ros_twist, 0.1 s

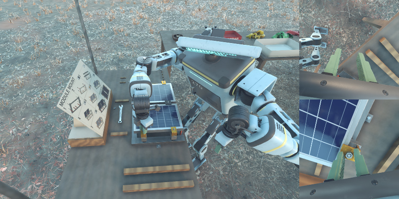R 578 11 929, 0 1 -100, -9 100 1, 21. L 365 331 989, 1 0 -100, 100 1 1, 34. Base. Camera 840 460 1643, -41 -60 -69, -82 57 0

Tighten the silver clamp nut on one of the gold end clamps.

right_twist: {linear: {x: 0.000, y: 0.000, z: 0.000}, angular: {x: -0.03, y: -0.03, z: 0.08}}
right_gripper: {position: 0.007}
left_twist: {linear: {x: 0.000, y: 0.000, z: 0.000}, angular: {x: 0.00, y: 0.00, z: 0.00}}
left_gripper: {position: 0.034}
cmd_vel: {linear: {x: 0.000, y: 0.000}, angular: {z: 0.00}}
